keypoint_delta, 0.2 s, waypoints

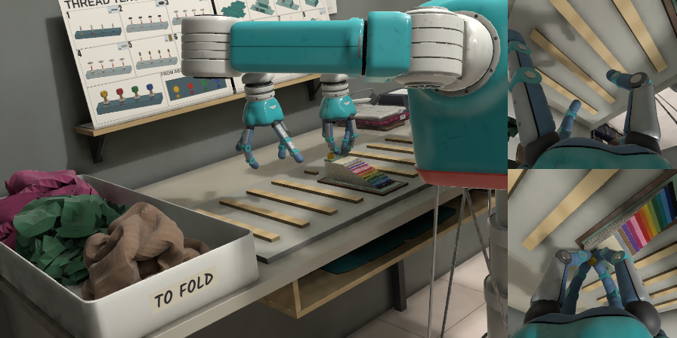R 156 374 1394, 0 100 1, -68 1 -73, 10, tips 0 -12 123, 12 0 123, 0 12 122, -12 0 123. L -13 331 1232, 0 100 1, 77 -1 64, 57, tips 0 35 124, 97 0 108, 0 -36 123, -95 0 110. Base. Camera 456, -4 27 96, 99 13 0

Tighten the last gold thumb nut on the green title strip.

R499500500501499484504499516t500507497i489500494m500490494r511500494 L500500500504500503497500497t500501499i500500500m500499500r499500499 B500500500
